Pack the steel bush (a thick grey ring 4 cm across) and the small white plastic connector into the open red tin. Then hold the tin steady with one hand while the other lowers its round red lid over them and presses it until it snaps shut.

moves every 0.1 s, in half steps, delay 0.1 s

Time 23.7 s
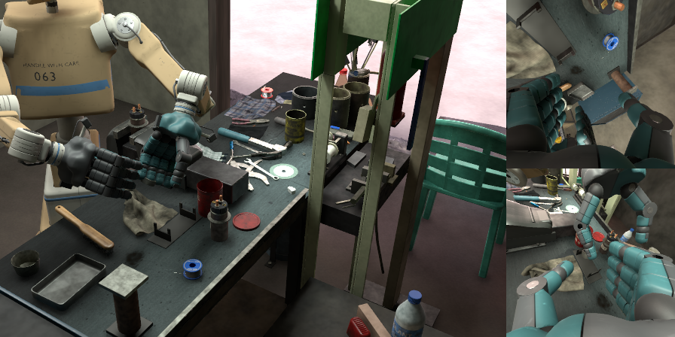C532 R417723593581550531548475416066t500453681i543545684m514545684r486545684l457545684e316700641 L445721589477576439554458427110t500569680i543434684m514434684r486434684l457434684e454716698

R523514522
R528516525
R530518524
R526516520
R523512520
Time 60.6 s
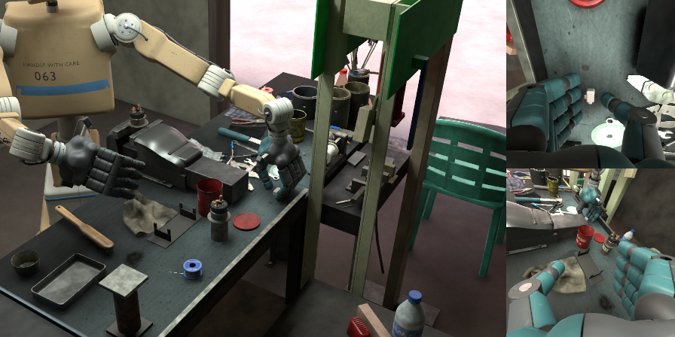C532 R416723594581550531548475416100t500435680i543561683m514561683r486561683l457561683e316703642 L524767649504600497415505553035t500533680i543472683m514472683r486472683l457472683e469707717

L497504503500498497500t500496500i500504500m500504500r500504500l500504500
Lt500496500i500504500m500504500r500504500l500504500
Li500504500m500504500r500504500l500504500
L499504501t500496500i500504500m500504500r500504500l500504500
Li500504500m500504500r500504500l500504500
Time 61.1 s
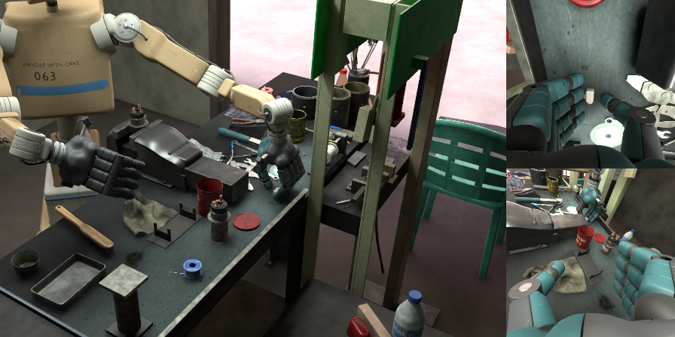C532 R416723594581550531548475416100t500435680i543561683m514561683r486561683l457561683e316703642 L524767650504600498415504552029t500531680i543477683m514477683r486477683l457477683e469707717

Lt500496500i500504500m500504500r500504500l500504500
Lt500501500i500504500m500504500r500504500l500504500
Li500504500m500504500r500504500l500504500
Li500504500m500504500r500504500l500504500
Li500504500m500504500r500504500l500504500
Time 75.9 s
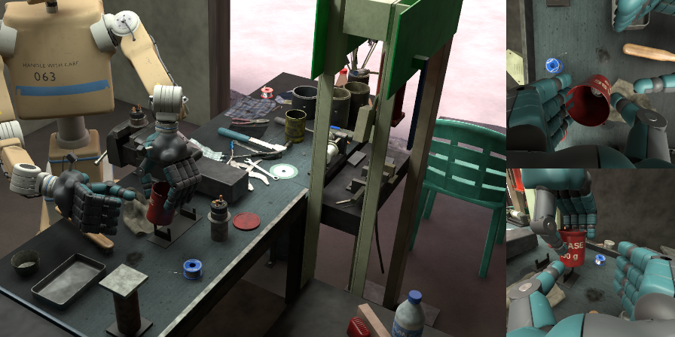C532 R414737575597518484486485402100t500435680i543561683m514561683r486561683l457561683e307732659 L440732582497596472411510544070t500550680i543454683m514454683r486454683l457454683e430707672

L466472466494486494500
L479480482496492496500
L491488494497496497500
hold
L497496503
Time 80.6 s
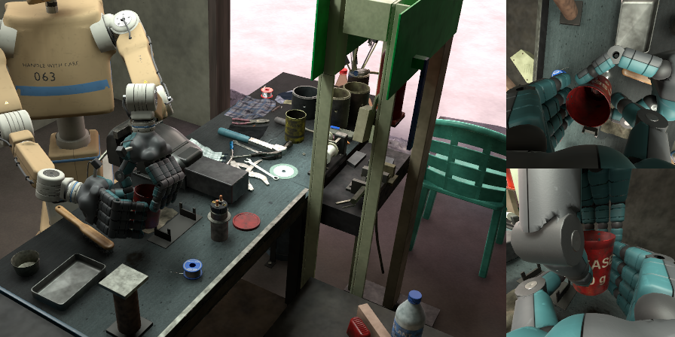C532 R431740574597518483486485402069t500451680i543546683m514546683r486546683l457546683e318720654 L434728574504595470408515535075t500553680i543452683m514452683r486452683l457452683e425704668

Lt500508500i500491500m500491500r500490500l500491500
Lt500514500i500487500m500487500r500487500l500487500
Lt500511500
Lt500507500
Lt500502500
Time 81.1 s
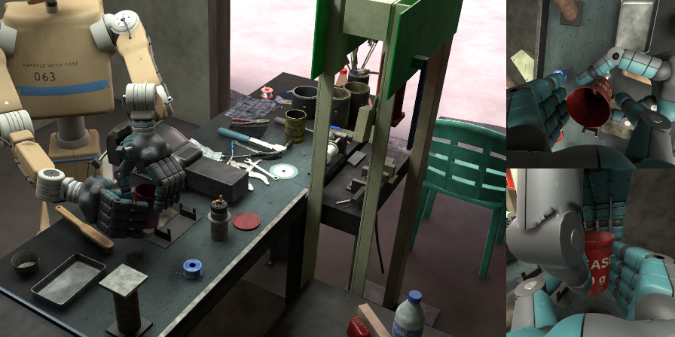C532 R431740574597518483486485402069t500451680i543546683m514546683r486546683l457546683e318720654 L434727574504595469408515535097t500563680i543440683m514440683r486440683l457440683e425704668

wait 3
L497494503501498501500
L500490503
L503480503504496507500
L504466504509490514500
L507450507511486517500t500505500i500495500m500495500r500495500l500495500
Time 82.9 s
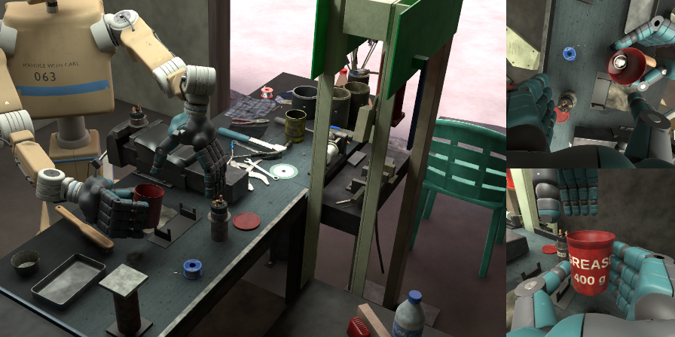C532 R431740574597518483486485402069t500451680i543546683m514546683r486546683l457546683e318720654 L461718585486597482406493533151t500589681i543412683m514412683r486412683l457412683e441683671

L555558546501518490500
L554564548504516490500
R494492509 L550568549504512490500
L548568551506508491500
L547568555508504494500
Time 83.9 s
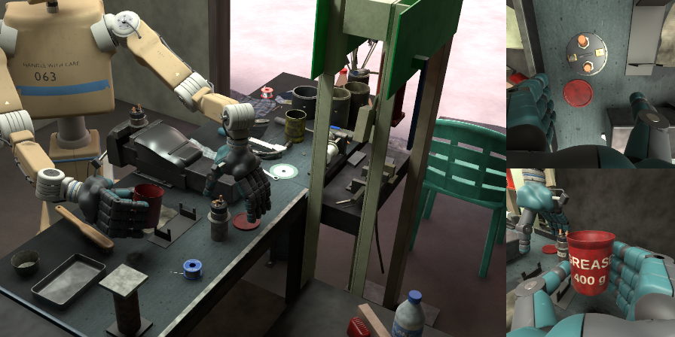C532 R431740574597518483486485402069t500451680i543546683m514546683r486546683l457546683e318721654 L491754610496600493414500552155t500592680i543411683m514411683r486411683l457411683e454702688

hold
hold
L496494504
hold
R496490507 L496496504
R496482507e506468489 Le490478482
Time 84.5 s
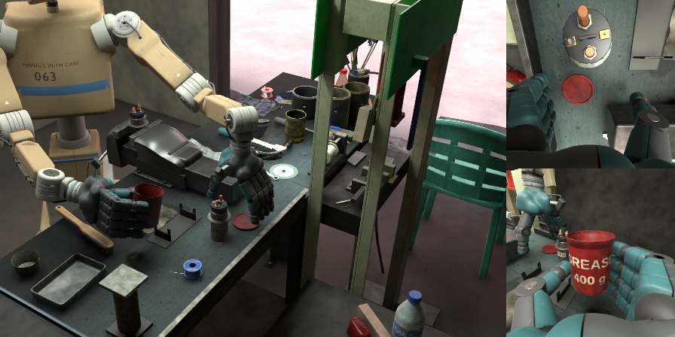C532 R431740574597518483486485402069t500451680i543546683m514546683r486546683l457546683e318721654 L493756612496600494414500552155t500592680i543411683m514411683r486411683l457411683e454703689

R494472509e506454489 L496496504e487468482
R494464509e506446489 Le484462482
R494464509e506444489 Le484460482
R494464509e507444487 L494496506e484462482
R493468507e506450489 Le486464483
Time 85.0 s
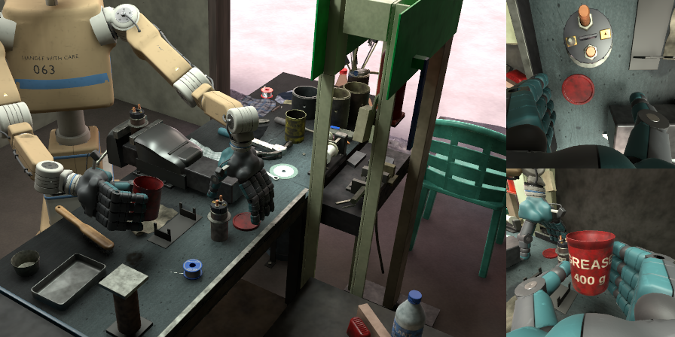C532 R431733574597518483486485402069t500451680i543546683m514546683r486546683l457546683e318714654 L493756612496600494414499552155t500592680i543411683m514411683r486411683l457411683e453698689

R493476507e506460489 L494494506
hold
hold
hold
hold
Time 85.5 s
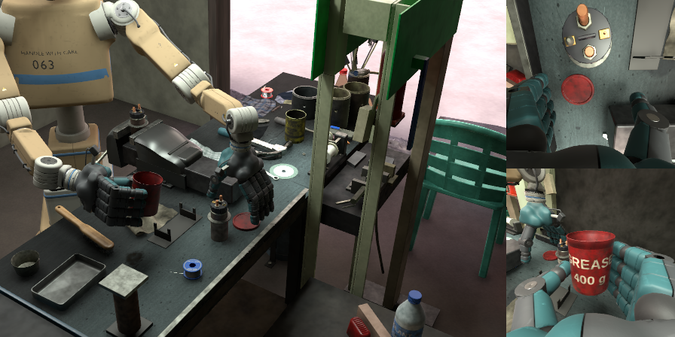C532 R431730574597518483486485402069t500451680i543546683m514546683r486546683l457546683e318709654 L493756612496600494414500552155t500592680i543411683m514411683r486411683l457411683e452695689

hold
L496500504501500499500
L496508504
L493520504
L494528506501498499500
L494528506
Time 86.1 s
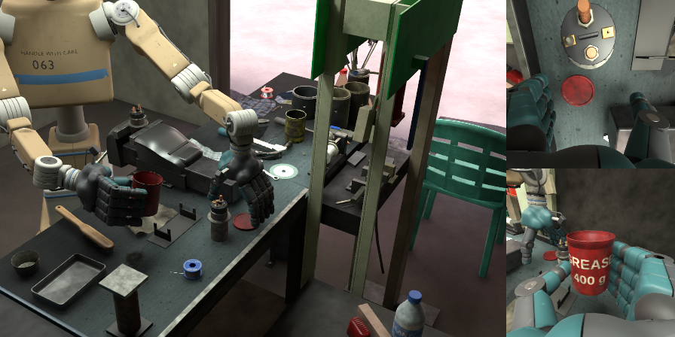C532 R431730574597518483486485402069t500451680i543546683m514546683r486546683l457546683e318709654 L493759612497600495414500552155t500592680i543411683m514411683r486411683l457411683e451695688

L494522506500500497500t500497500i500503500m500503500r500503500l500503500
L492514509t500492500i500509500m500509500r500509500l500509500
L487504510t500488500i500512500m500512500r500512500l500512500
L482496513t500489500i500512500m500512500r500512500l500512500
R494492509 L477496517t500489500i500512500m500512500r500512500l500512500
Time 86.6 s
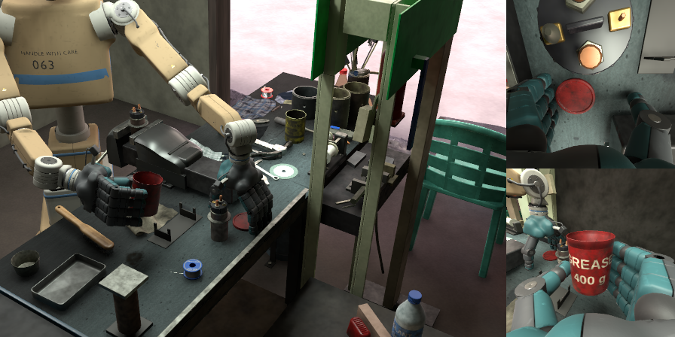C532 R431730574597518483486485402069t500451680i543546683m514546683r486546683l457546683e318709654 L492766612498600496414500551141t500586681i543419684m514419684r486419684l457419684e449696687

L475496517501502499500t500490499i500512500m500512500r500512500l500512500
L472496517t500490499i500512500m500512500r500512500l500512500
L473496516t500490499i500512500m500497500r500512500l500512500
L475496517t500489500i500512500r500512500l500512500
L473496519503500500500t500488500i500512500m500491500r500498500l500512500
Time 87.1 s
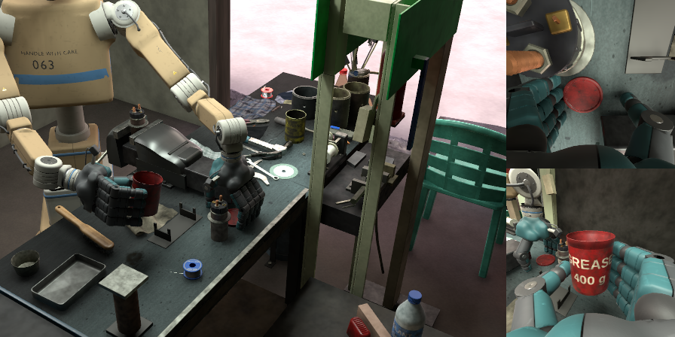C532 R431730574597518483486485402069t500451680i543546683m514546683r486546683l457546683e318709654 L486766616499600497415501552108t500570680i543436684m514436684r486436684l457436684e450707695

L473496516t500488500
L473496516503502500500t500498500i500501500m500501500r500501500l500501500
L476496516503504500500t500496501i500504500m500504500r500504500l500504500
L476496516501506499500t500496501i500505500m500505500r500505500l500505500
L475496514501508499500t500495500i500503500m500503500r500503500l500503500
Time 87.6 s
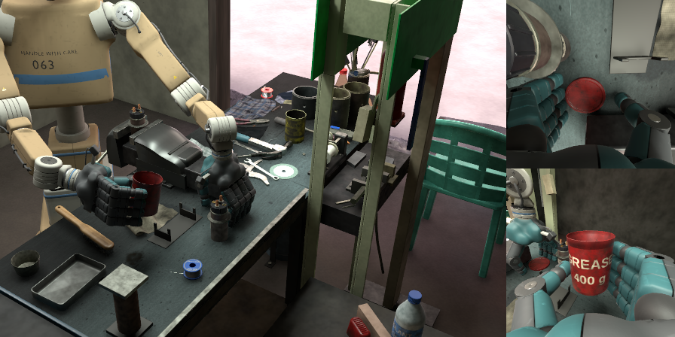C532 R431730574597518483486485402069t500451680i543546683m514546683r486546683l457546683e318709654 L480766620500600498416501554094t500560681i543440684m514440684r486440684l457440684e449713699

L476496513501510501500i500504500m500504500r500504500l500504500
L477496511501512501500i500504500m500504500r500504500l500504500
L477498511503512500500i500504500m500504500r500504500l500504500
L479496510501510499500t500501500i500501500m500501500r500501500l500501500
L483496509500508500500
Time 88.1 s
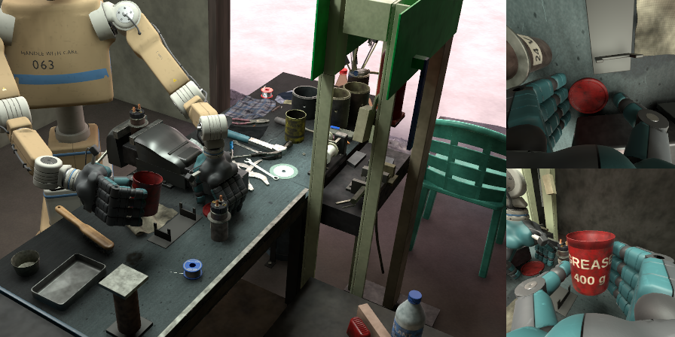C532 R431730574597518483486485402069t500451680i543546683m514546683r486546683l457546683e318709654 L474767622501600500422501562085t500557681i543445684m514445684r486445684l457445684e447716702

L489496509501506501500
hold
L496494501500502500500
hold
hold
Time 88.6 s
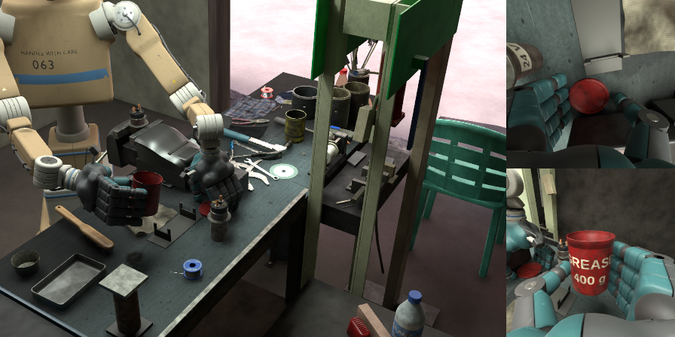C532 R431730574597518483486485402069t500451680i543546683m514546683r486546683l457546683e318709654 L472766623500600500425500566086t500557681i543445684m514445684r486445684l457445684e447717702

L497496503
hold
hold
L499500501
L499504499
L499502499
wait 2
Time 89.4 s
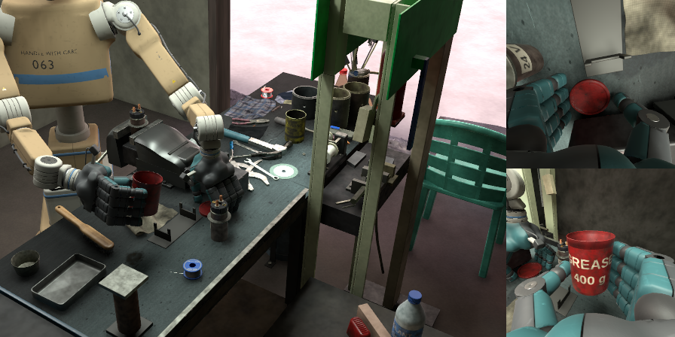C532 R431730574597518483486485402069t500451680i543546683m514546683r486546683l457546683e318709654 L472767623500600500425500566087t500558681i543445684m514445684r486445684l457445684e447717701

Lt500498500i500502500m500502500r500502500l500502500
Lt500492500i500508500m500508500r500508500l500508500
Lt500488500i500512500m500512500r500512500l500512500
Li500512500m500512500r500512500l500512500
Lt500501500i500505500m500505500r500499500l500505500
Li500506499m500499499l500506499
Lt500498499i500501499m500501499r500501499l500501499
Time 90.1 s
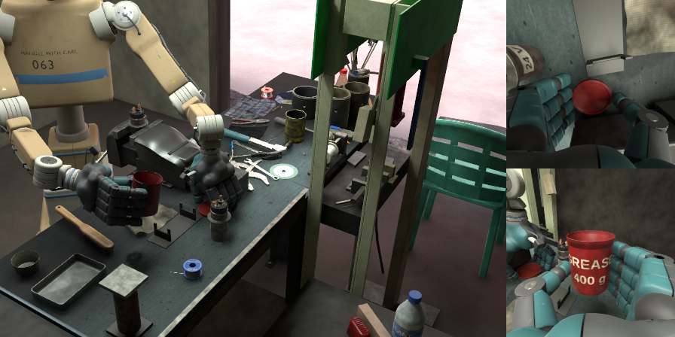C532 R431730574597518483486485402069t500451680i543546683m514546683r486546683l457546683e318709654 L473767622501600500425501566078t500557680i543453684m514453684r486453684l457453684e447717701

Lt500493499i500502499m500502499r500502499l500503499
Lt500493500
Li500503500
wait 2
L496500504499500499500
L496498504497500497500
L496498504496498493500
L494496506493498490500
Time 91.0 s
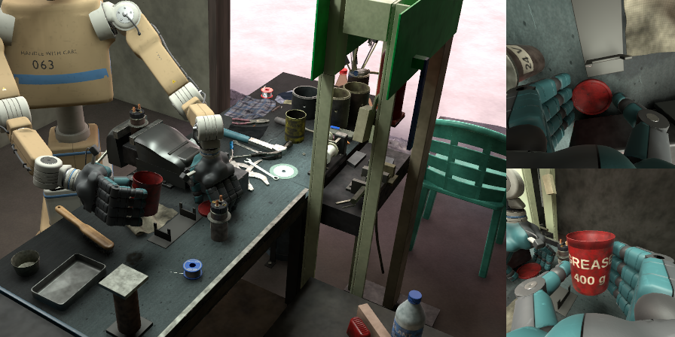C532 R431730574597518483486485402069t500451680i543546683m514546683r486546683l457546683e318709654 L472767622501600499425501566077t500556680i543453683m514453683r486453683l457453683e447717702

L494496506490500490500
L496496504490500490500
L496496504490500487500
L496496504490500487500
L496496504490500487500
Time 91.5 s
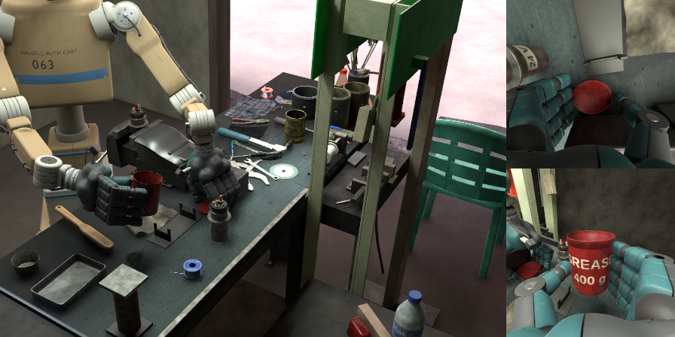C532 R431730574597518483486485402069t500451680i543546683m514546683r486546683l457546683e318709654 L472765623510599492425513565077t500556680i543453683m514453683r486453683l457453683e446722707

L496496504490500487500
L497496503489500489500
L499496504490498490500
L499498504493498490500m500502500r500502500
Lt500495500i500503500m500503500r500503500l500503500
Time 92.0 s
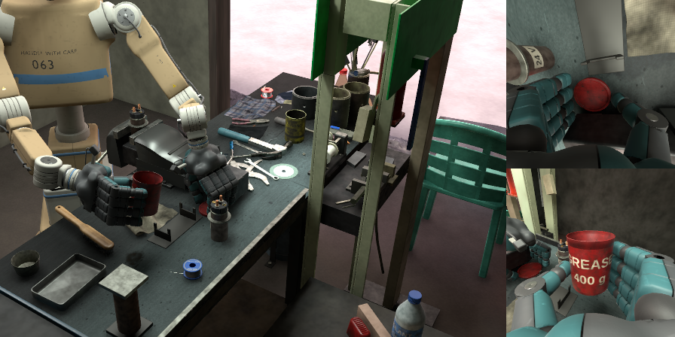C532 R431730574597518483486485402069t500451680i543546683m514546683r486546683l457546683e318709653 L471764623519597484427525563072t500553680i543455683m514455683r486455683l457455683e445727713

L499500501497500497500t500494500i500504500m500504500r500504500l500504500
L500500503t500493500i500504500m500504500r500504500l500504500
Lt500493500i500504500m500504500r500504500l500504500
Lt500492499i500505499m500505499r500505499l500505499
Lt500492499
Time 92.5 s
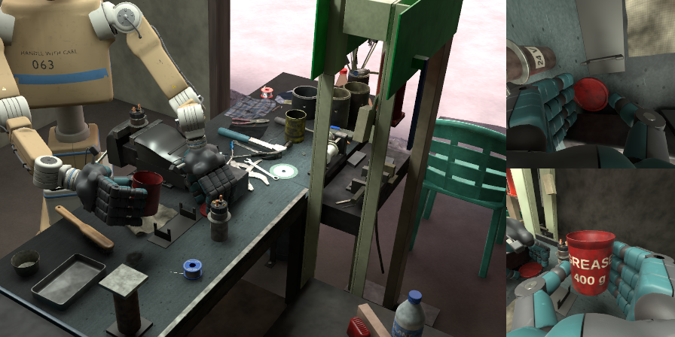C532 R431730574597518483486485402069t500451680i543546683m514546683r486546683l457546683e318709654 L471764623520596482428527563063t500547680i543458683m514458683r486458683l457458683e444727713

L497494503500500500500t500493499
Lt500494499i500502500m500502500r500502500l500502500
Lt500495499
Lt500496499
Lt500496500
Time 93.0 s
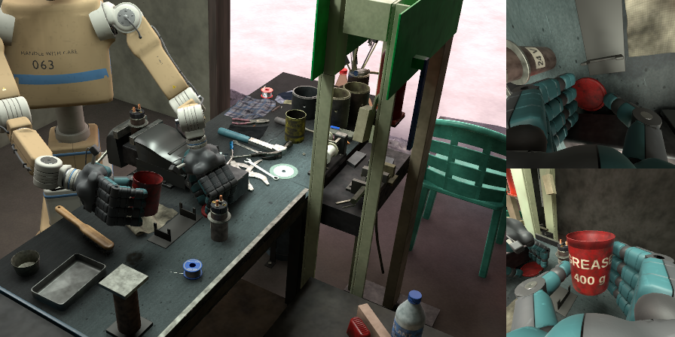C532 R431730574597518483486485402069t500451680i543546683m514546683r486546683l457546683e318709654 L471764623520596482428527564050t500538679i543462683m514462683r486462683l457462683e444727713

Lt500507502i500496501m500496501r500496501l500496501
Lt500513502i500491501m500491501r500491501l500489501
Lt500519501i500486500m500486500r500486500l500482500
Lt500518500i500486500m500486500r500486500l500478499
Lt500513500i500490500m500490500r500490500l500484499
Lt500510500l500494500
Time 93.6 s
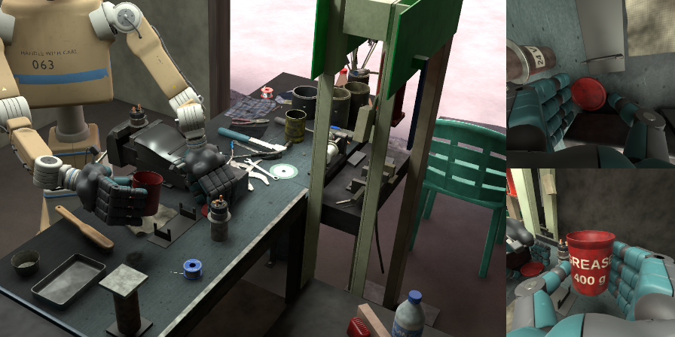C532 R431730574597518483486485402069t500451680i543546683m514546683r486546683l457546683e318709654 L472764623521596482428527564076t500550680i543449683m514449683r486449683l457449683e445727714

Lt500508500l500499500
Lt500508500
hold
L497496503t500507500
hold
L496494501t500505500
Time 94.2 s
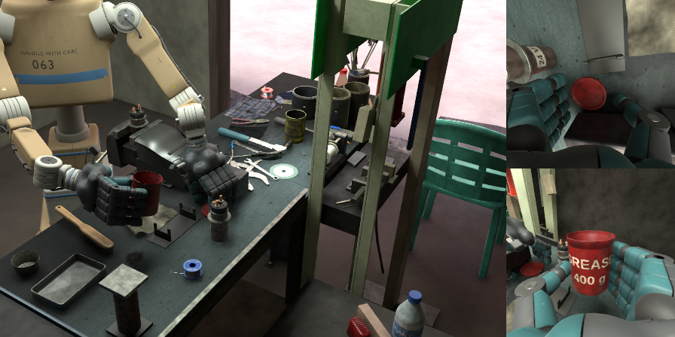C532 R431730574597518483486485402069t500451680i543546683m514546683r486546683l457546683e318709654 L472763623520596483427527563090t500560680i543444684m514444684r486444684l457444684e445727713

L496492501
L499492501500500500500
L501492501503498503500t500498500
L504496499507496510500t500496500
L507500496510494513500
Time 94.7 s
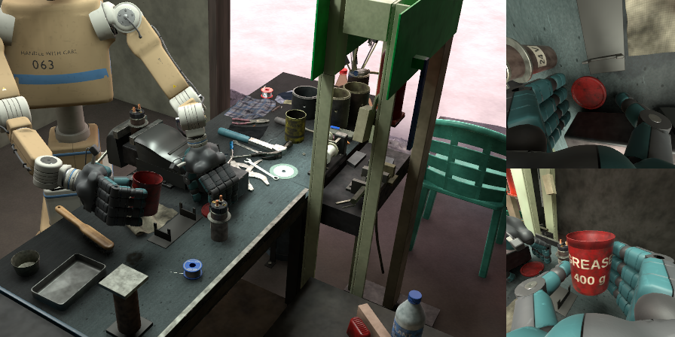C532 R431730574597518483486485402069t500451680i543546683m514546683r486546683l457546683e318709654 L472762623519597484427525563093t500563680i543444684m514444684r486444684l457444684e445726712

L508502497511494514500
L506502497513494515500t500498500i500501500m500501500r500501500l500501500
L504502499511496517500t500497500
L503504500511498514500t500499500i500500499m500500499r500500499l500500499
L501506501509500511500t500499500i500501500m500501500r500501500l500501500
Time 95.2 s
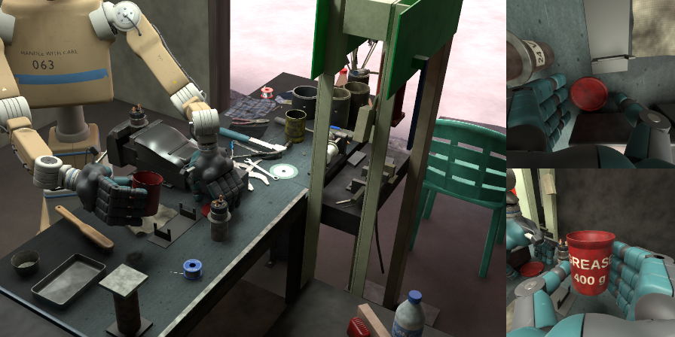C532 R431730574597518483486485402069t500451680i543546683m514546683r486546683l457546683e318709654 L474765622504600497421505561089t500559680i543444684m514444684r486444684l457444684e448716702

L499506501506500508500
L499506501
L499506501501500501500
L497506503
L497506503
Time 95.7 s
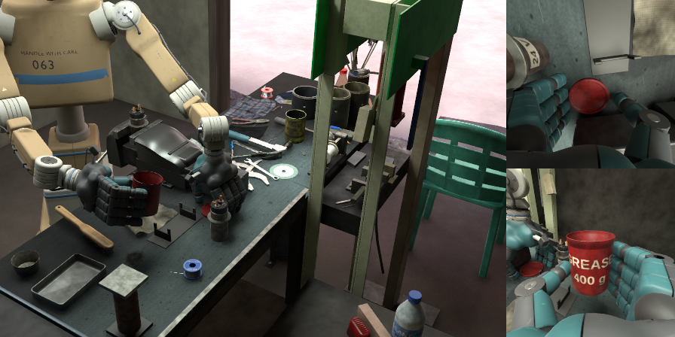C532 R431730574597518483486485402069t500451680i543546683m514546683r486546683l457546683e318709654 L474767622498600501421498561088t500559680i543445683m514445683r486445683l457445683e447714699

Lr500499500l500499500
Li500499500m500499500
hold
hold
L496506504501500501500
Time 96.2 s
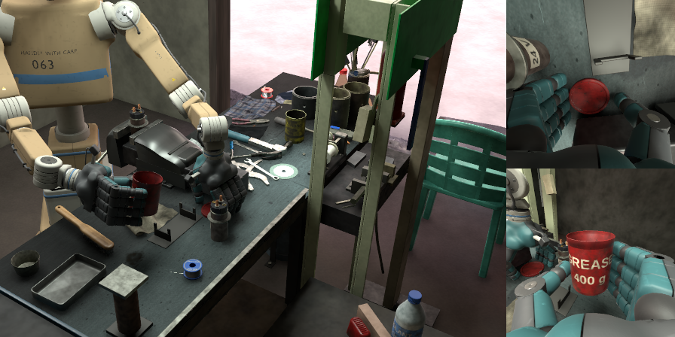C532 R431730574597518483486485402069t500451680i543546683m514546683r486546683l457546683e318709654 L474767622499600501421499561088t500559680i543445683m514445683r486445683l457445683e447715699

L496506504500500500500t500497500i500503500m500503500r500503500l500503500
Lt500491500i500508500m500509500r500509500l500509500
Lt500488500i500512500m500512500r500512500l500512500
Lt500488500i500512500m500512500r500512500l500512500
Lt500499500i500499500m500499500r500499500l500499500
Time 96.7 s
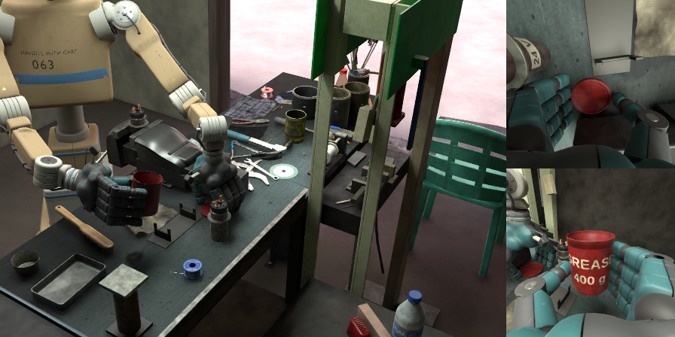C532 R431730574597518483486485402069t500451680i543546683m514546683r486546683l457546683e318709654 L475767621500600500421500561076t500554680i543452684m514452684r486452684l457452684e447715700

Lt500497500i500498500m500498500r500498500l500498500
Lt500496500
Lt500494500i500502500m500502500r500502500l500502500
L499506504t500495500
R497494506
hold
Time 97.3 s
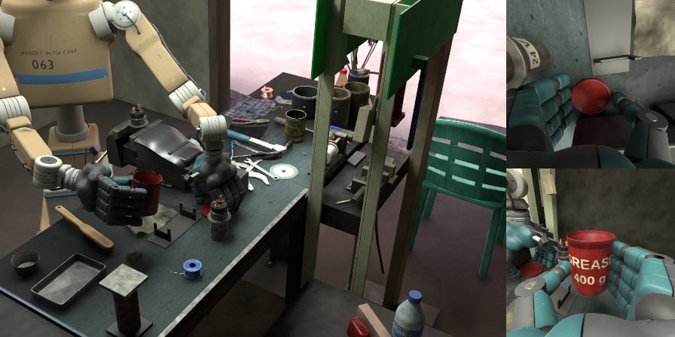C532 R431730574597518483486485402069t500451680i543546683m514546683r486546683l457546683e318708653 L474767622500600500421500561077t500554680i543451683m514451683r486451683l457451683e447715700

hold
L497504506
L497504506500500500500
L496504507499500499500
hold
L496502507497500497500
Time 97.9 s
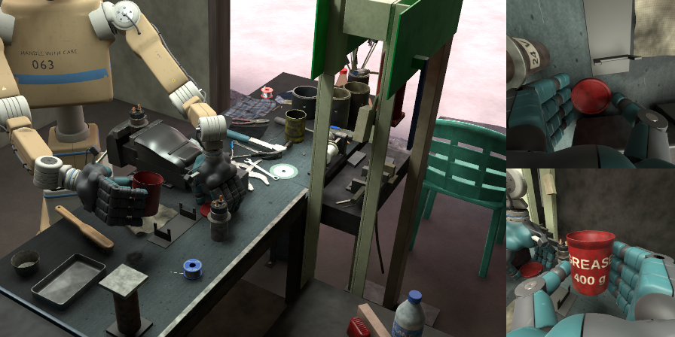C532 R431730574597518483486485402069t500451680i543546683m514546683r486546683l457546683e318708653 L474767622500600500421500561077t500553680i543451684m514451684r486451684l457451684e447716700

L493502507
L493502507497500497500
L493502507497500494500
L493500507497498494500
L492500509494500494500
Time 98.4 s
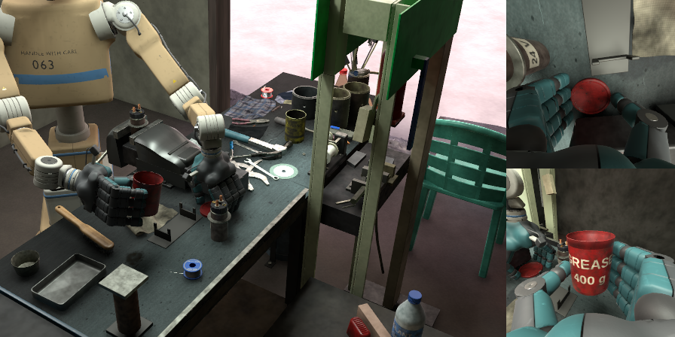C532 R431730574597518483486485402069t500451680i543546683m514546683r486546683l457546683e318708653 L474767622502600498421503561076t500553680i543451684m514451684r486451684l457451684e447717702

L493500507493500493500
L493500507494500492500
L493498507494502492500
L493498507493502490500
L493498507493502490500
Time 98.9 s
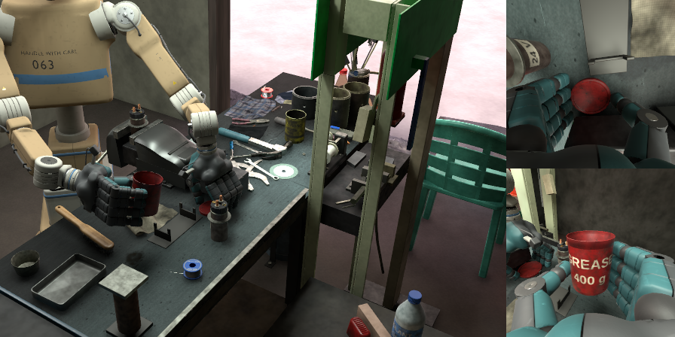C532 R431730574597518483486485402069t500451680i543546683m514546683r486546683l457546683e318708653 L473766623509599493422511562076t500552680i543451684m514451684r486451684l457451684e446721707

L494500506493502493500
L494500506496502496500
L496502504499502496500
hold
hold
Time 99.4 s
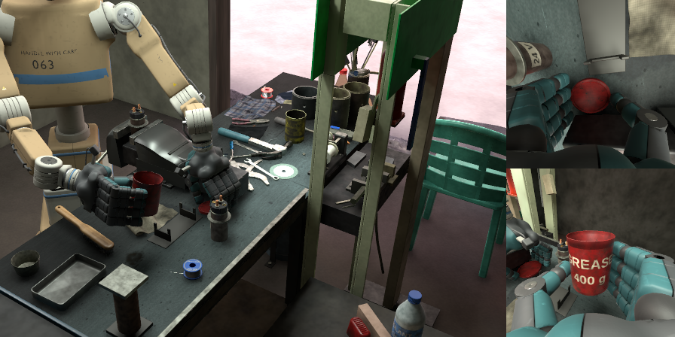C532 R431730574597518483486485402069t500451680i543546683m514546683r486546683l457546683e318708653 L472765623513599489424517563075t500552680i543451684m514451684r486451684l457451684e446723709

L496502504497502497500t500497500i500503500m500504500r500504500l500503500
L496502504496504496500
L493502504496508496500
L492502503496512496500
L492502503496516496500
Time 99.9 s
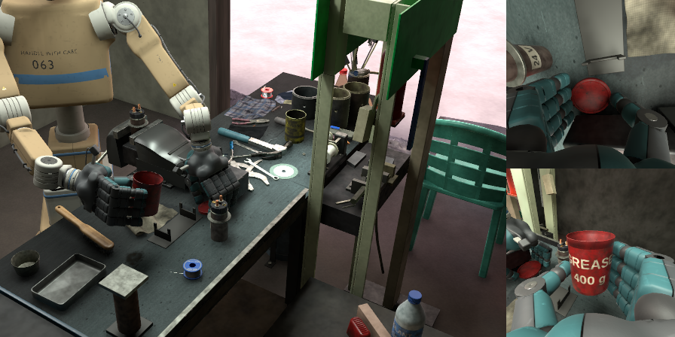C532 R431730574597518483486485402069t500451680i543546683m514546683r486546683l457546683e318708653 L472765623514598487426519565074t500552680i543452684m514452684r486452684l457452684e446724710

L490502501496518496500
L490502501496518496500
L492502503497518497500
L492504503499518499500
L493504501499516499500
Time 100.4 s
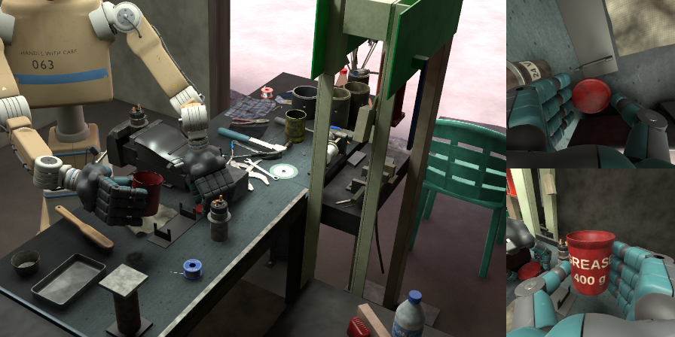C532 R431730574597518483486485402069t500451680i543546683m514546683r486546683l457546683e318708653 L470764622513598482439522576074t500551680i543452684m514452684r486452684l457452684e446725713

L493504501499514499500
L494504503500510500500
L497504503500506500500
L497504503500504500500
hold
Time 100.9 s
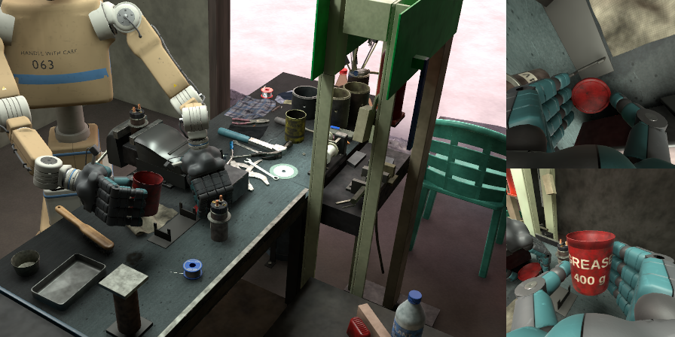C532 R431730574597518483486485402069t500451680i543546683m514546683r486546683l457546683e318708653 L469764622511598482447521582074t500551680i543452684m514452684r486452684l457452684e446725712

hold
L499504504503500500500
L499506504506500503500
L497506503506500503500
L497504503504500501500m500502500r500502500
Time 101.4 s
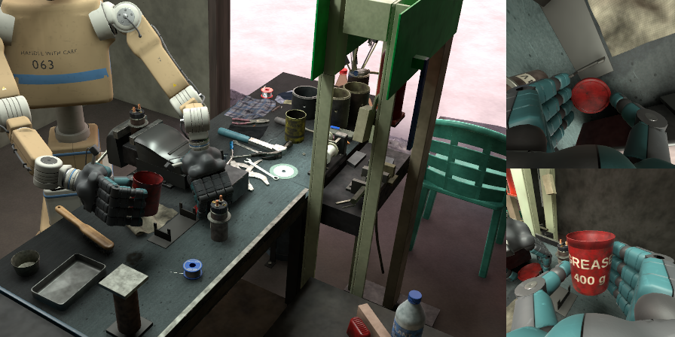C532 R431730574597518483486485402069t500451680i543546683m514546683r486546683l457546683e318708653 L469765621509598485447517583074t500551680i543452684m514452684r486452684l457452684e446724710

L499502504503500503500t500499500i500501500m500501500r500501500l500501500
L497500506501500501500t500501500i500499500m500499500r500499500l500499500
L496498504t500502500i500499500m500499500r500499500l500499500
L496494504t500503500i500498500m500498500r500498500l500498500
L497492503t500503500i500497500m500497500r500497500l500497500
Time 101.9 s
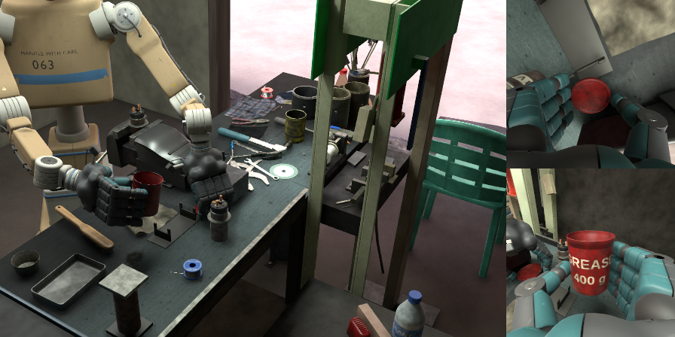C532 R431730574597518483486485402069t500451680i543546683m514546683r486546683l457546683e318709653 L469765621508599488447514583076t500552680i543450684m514450684r486450684l457450684e446723709

L499492501t500507500i500494500m500494500r500494500l500494500
L499490501499494499500i500494500m500494500r500494500l500494500
L496492501499488499500
L496494501500482500500
L496496501500476500500
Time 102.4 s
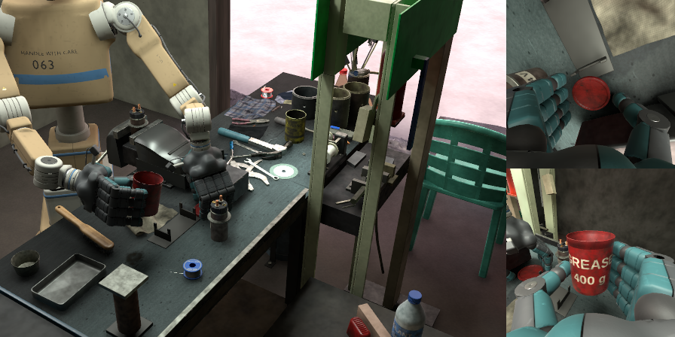C532 R431730574597518483486485402069t500451680i543546683m514546683r486546683l457546683e318709653 L469764622509599488442515580088t500558680i543444684m514444684r486444684l457444684e445723708

L497496500500472500500
L499496501500472500500
L499496501501472501500
L499498501503474503500
L497500500506478506500
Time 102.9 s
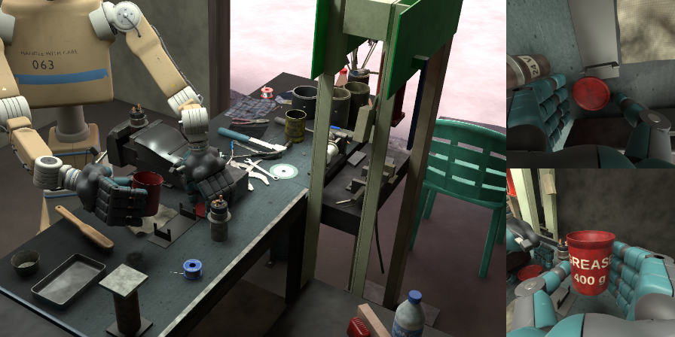C532 R431730574597518483486485402069t500451680i543546683m514546683r486546683l457546683e318709653 L469764621511599491423514562089t500559680i543444684m514444684r486444684l457444684e444722706

L497502500507482510500
L499502501507486510500
L501502501506492508500
L499500501503496508500
L499500501503498506500
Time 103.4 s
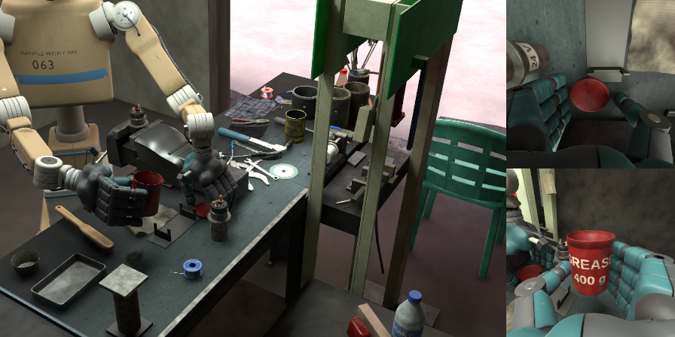C532 R431730574597518483486485402069t500451680i543546683m514546683r486546683l457546683e318709654 L469766621503600499414503551089t500559680i543444684m514444684r486444684l457444684e445718701

L499498501501500504500
hold
hold
hold
Lt500499501
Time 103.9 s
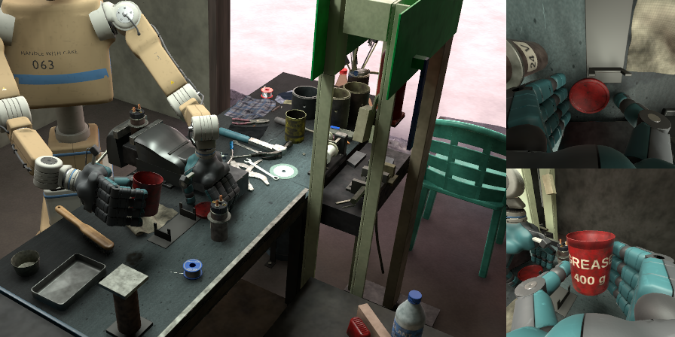C532 R431730574597518483486485402069t500451680i543546683m514546683r486546683l457546683e318709654 L469766621500600500414500551089t500559680i543444684m514444684r486444684l457444684e445717700

L499498501t500496501i500501500m500501500r500501500l500501500
L499502501500498497500t500497501i500502500m500502500r500502500l500502500
L497502500t500498500i500501500m500501500r500501500l500501500
L496502501500500500500t500496500i500502500m500502500r500502500l500502500
Lt500495500
L499502501i500502500m500502500r500502500l500502500
